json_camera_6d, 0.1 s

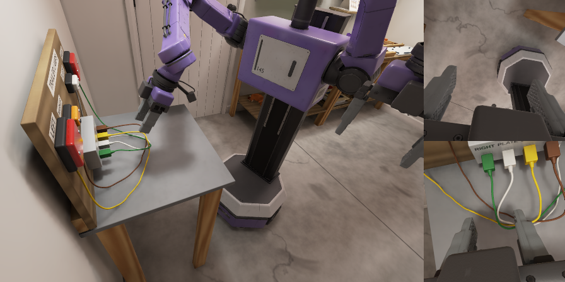R -198 -53 584, -54 75 38, -43 -63 64, 50. L 279 0 351, -10 74 66, -71 -52 48, 94. Base. Camera 1289, 10 -74 -66
{"right": {"position": [-0.198, -0.053, 0.584], "rotation": [-0.724, -0.181, -0.666, -0.432, -0.633, 0.642], "gripper": 0.050}, "left": {"position": [0.279, 0.000, 0.351], "rotation": [-0.701, 0.419, -0.577, -0.706, -0.525, 0.476], "gripper": 0.094}, "base": [0.000, 0.000, 0.000]}

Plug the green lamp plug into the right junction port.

{"done": true}
